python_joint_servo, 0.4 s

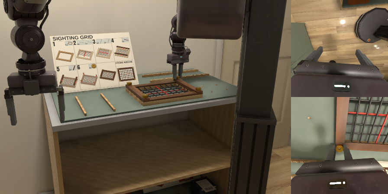R joints 7 103 -64 99 -33 5 137, 232 -564 61, 0 0 -100, 69 73 0, 24. L joints 107 60 -128 103 -65 3 -111, 450 328 162, 0 0 -100, -88 -47 0, 110. Torso joints 829. Base. Camera -15 939 463, 26 -91 -32, -96 -27 0
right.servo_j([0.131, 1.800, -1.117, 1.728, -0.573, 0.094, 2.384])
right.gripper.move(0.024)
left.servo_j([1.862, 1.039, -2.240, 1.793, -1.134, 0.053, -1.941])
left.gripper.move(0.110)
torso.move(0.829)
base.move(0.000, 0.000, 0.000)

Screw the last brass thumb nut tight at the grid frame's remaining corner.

right.servo_j([0.189, 1.792, -1.157, 1.725, -0.594, 0.089, 2.886])
right.gripper.move(0.000)
